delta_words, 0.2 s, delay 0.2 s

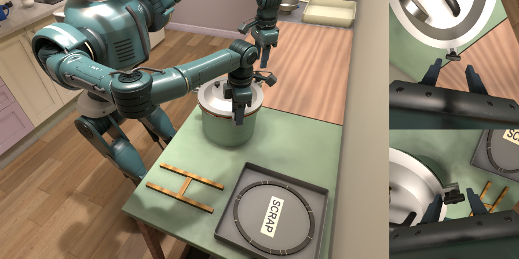R 106 536 606, 0 100 -1, 8 -1 -100, 52. L 207 472 819, 0 100 1, -20 -1 98, 51. Base. Camera 1486, -4 70 71, 100 5 0

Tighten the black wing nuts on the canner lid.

R right 0 L right 4 down 23 away 1 ccw 6 B500500500
